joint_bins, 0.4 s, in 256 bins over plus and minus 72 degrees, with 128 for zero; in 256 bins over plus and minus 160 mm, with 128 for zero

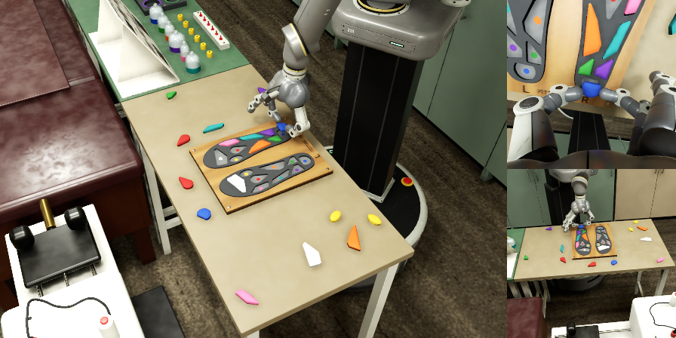R joints -17 45 -37 146 110 26 -24, 344 -126 43, 7 -10 -99, -34 -94 7, 26, tips 0 -26 158, 30 105 171, 0 23 160, -30 106 171. Torso joints 819. Base. Camera 1302 375 986, -59 -37 -72, -52 85 -1

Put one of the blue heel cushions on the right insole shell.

127 131 128 127 131 131 125 19 128 128 128 128 128 128 128 128 128 128 128 128 128 128 128 128
